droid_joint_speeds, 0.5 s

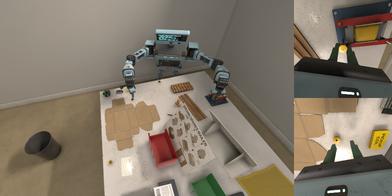R joints 133 31 -99 49 -82 90 -112, 688 -336 54, 0 1 -100, -78 -63 -1, 44. L joints 129 48 -82 56 86 -100 -168, 636 467 80, 0 0 -100, -8 100 0, 24. Torso joints 264. Base. Camera 1603 19 1107, -64 -14 -75, -18 98 -3

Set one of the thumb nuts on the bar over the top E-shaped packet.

[0.00, 0.00, 0.00, 0.00, 0.00, 0.00, 0.00, 0.60, 0.00, 0.00, 0.00, 0.00, 0.00, 0.00, -0.01, 0.64, 0.000, 0.000, 0.000, 0.000]
